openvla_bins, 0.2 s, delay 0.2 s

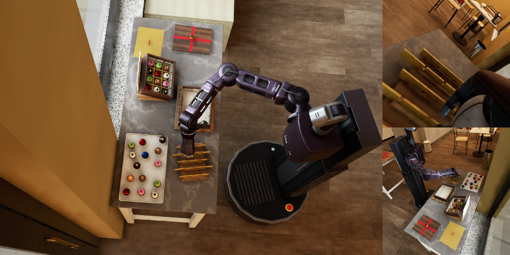R -7 115 1899, -7 34 94, 4 94 -33, 6, tips 12 26 105, 13 53 105, 5 37 62, -8 34 56, -18 33 50. Base. Camera 2683, 8 -34 -94

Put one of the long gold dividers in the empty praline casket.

128 128 129 128 127 128 0 128 131 128 129 124 128 128 128 128 128 128 128 128 128 128 128 128 128
